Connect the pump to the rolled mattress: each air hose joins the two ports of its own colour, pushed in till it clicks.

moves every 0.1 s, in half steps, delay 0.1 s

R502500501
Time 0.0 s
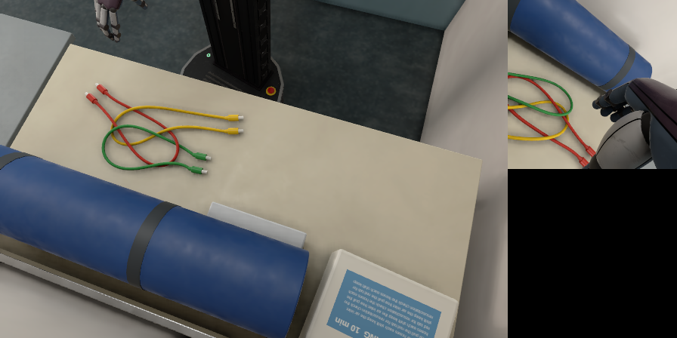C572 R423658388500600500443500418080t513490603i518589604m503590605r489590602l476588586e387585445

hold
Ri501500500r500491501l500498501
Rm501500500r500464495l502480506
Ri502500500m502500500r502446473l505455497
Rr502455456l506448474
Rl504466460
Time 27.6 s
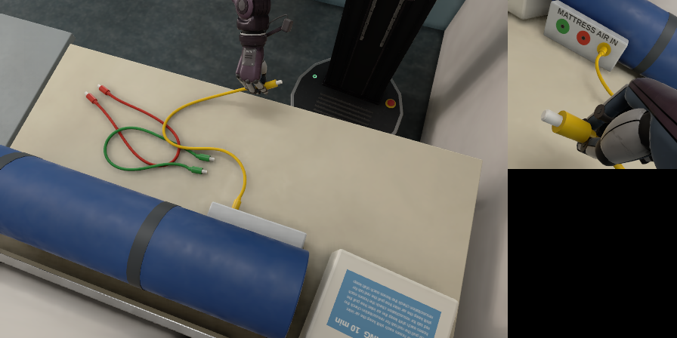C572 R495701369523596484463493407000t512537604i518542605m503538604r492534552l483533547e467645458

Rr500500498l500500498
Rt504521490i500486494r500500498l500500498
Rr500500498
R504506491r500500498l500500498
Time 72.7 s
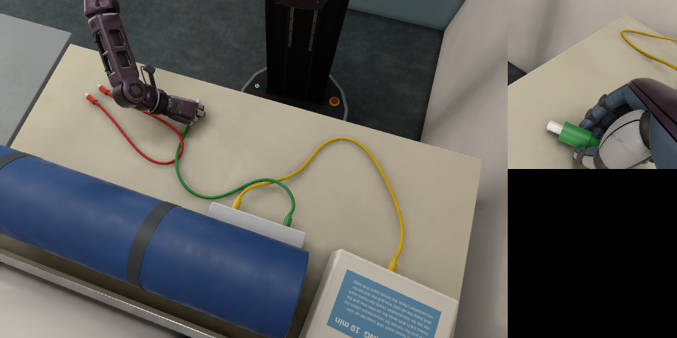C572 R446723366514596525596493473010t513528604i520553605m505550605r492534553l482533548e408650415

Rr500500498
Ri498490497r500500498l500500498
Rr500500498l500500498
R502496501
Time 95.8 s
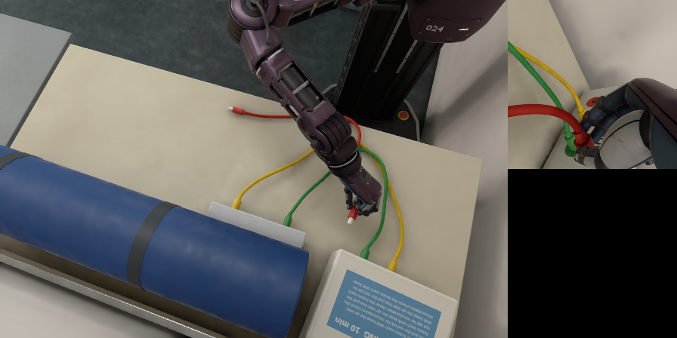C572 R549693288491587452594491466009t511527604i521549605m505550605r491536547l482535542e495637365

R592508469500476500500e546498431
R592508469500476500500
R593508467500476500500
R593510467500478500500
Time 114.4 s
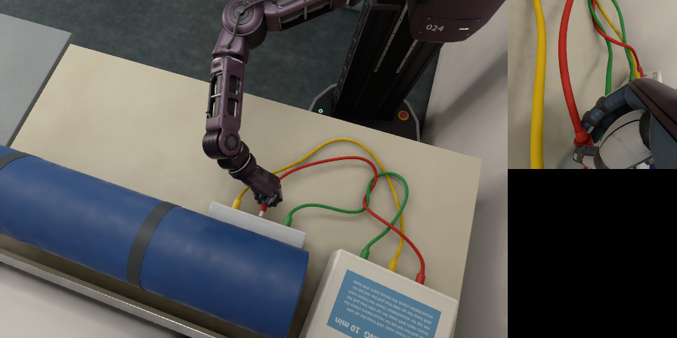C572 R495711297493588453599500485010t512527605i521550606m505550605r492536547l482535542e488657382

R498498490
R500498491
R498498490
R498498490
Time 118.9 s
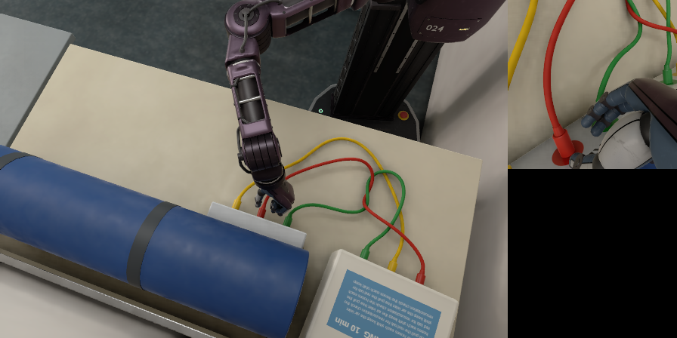C572 R497698295455582466589544489026t513520604i520559605m505559605r492534555l482532550e489649375

R525434565
R525440565
R521452554
R518462542
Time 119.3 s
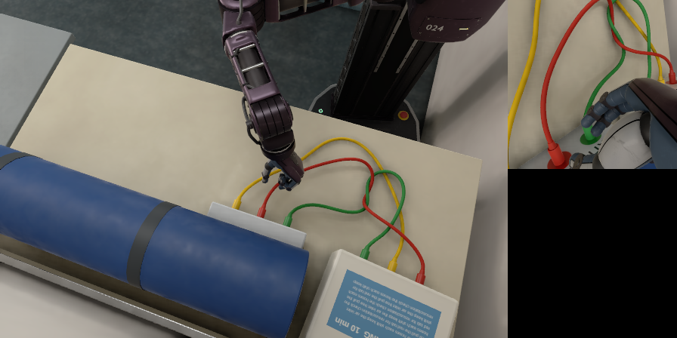C572 R501686307454582465589545489026t513520604i520559605m505559605r492534555l482533550e486645385

R511480523
hold
hold
R503498499
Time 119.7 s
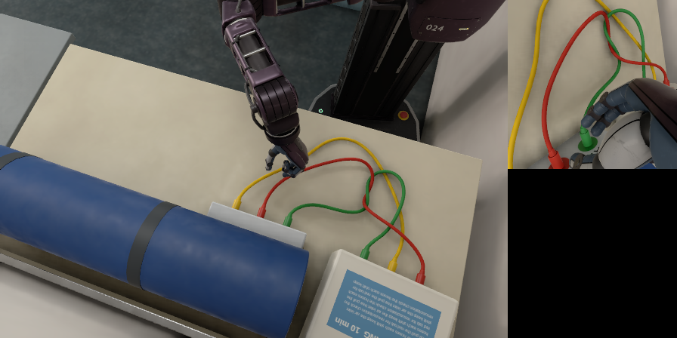C572 R503683310455582466589544489026t513520604i520559605m505559605r492534555l482533550e485645387

hold
hold
hold
hold
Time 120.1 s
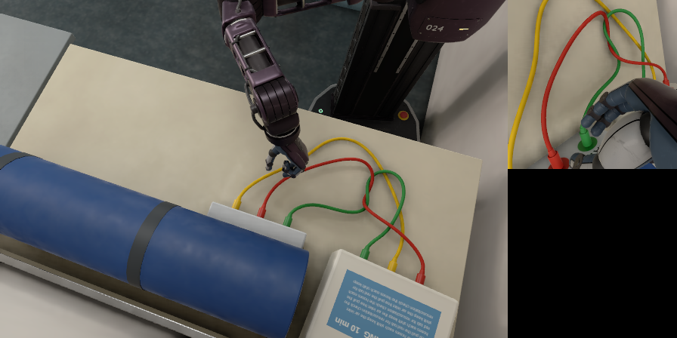C572 R503683309455582466589544489026t513520604i520559605m505559605r492534555l482533550e485645387

R502500501
hold
hold
hold
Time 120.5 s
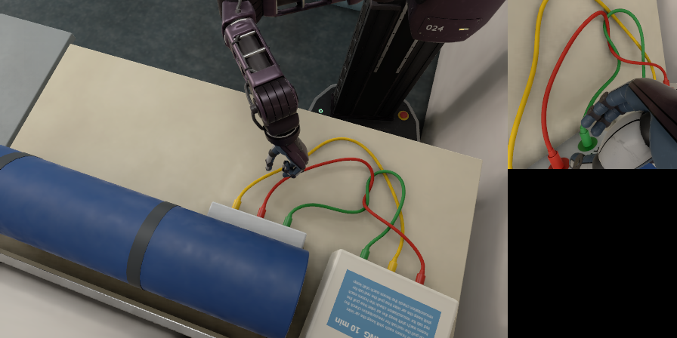C572 R503683310455582466589544489026t513520604i520559605m505559605r492534555l482533550e485645387

hold
hold
hold
hold
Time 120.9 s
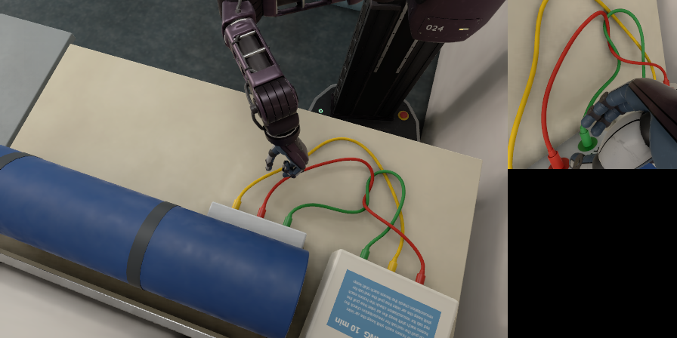C572 R503683310455582466589544489026t513520604i520559605m505559605r492534555l482533550e485645387

done
